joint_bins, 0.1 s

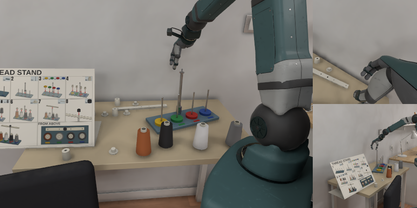R joints 36 15 105 20 18, 543 -315 1036, 16 12 -98, 64 -77 1, 40, tips 15 19 124, 24 74 125, 6 74 125. Torso joints 580. Base. Camera 22 497 1309, 54 -72 -44, -79 -61 3

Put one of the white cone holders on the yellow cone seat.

121 136 124 123 122 110 128 128 128 128 128 128 128 128 128 128 128 128 128
